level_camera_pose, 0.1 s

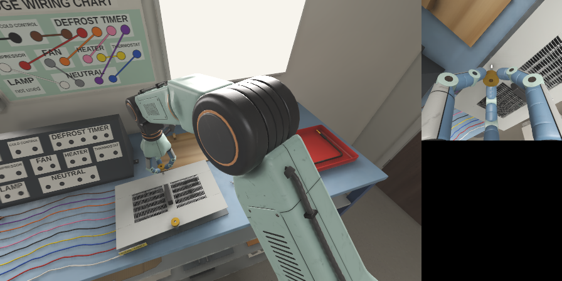R -177 529 424, -1 100 0, 53 1 -85, 20, tips 0 -18 146, 15 9 146, -17 9 146. Base. Camera 633, 0 69 72, 100 0 0
R456632356499600500553501415020t500500500i500500500m500500500 B500500500

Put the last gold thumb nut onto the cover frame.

R456632356499600500553501415005t500506497i493495496m506496497
